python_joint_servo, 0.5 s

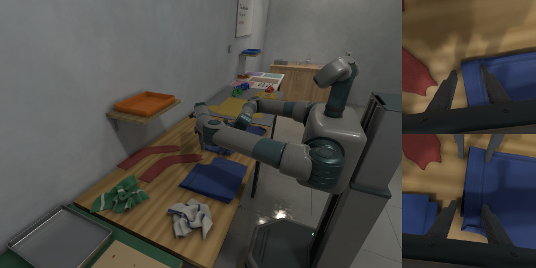R joints 78 35 -85 133 -124 102 97, 539 -140 780, 43 -7 -90, -8 -100 5, 54. L joints 89 -9 -92 51 96 -87 -124, 669 -147 776, -9 -6 -99, -5 -100 6, 51. Torso joints 548. Base. Camera 193 889 1479, 38 -79 -48, -90 -43 -1
right.servo_j([1.362, 0.606, -1.487, 2.321, -2.172, 1.784, 1.696])
right.gripper.move(0.054)
left.servo_j([1.545, -0.153, -1.611, 0.886, 1.675, -1.520, -2.161])
left.gripper.move(0.051)
torso.move(0.548)
base.move(0.000, 0.000, 0.000)

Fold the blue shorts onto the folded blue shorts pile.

right.servo_j([1.378, 0.594, -1.515, 2.314, -2.167, 1.790, 1.717])
left.servo_j([1.537, -0.139, -1.604, 0.904, 1.675, -1.503, -2.160])
